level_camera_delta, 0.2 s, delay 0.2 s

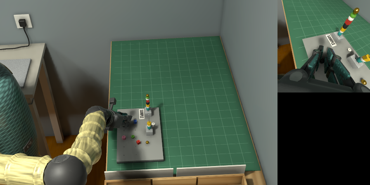R -113 1271 1216, 42 69 58, 81 0 -58, 14. Camera 1315, -3 67 74, 100 4 0

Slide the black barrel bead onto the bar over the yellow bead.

R520458488500511500497
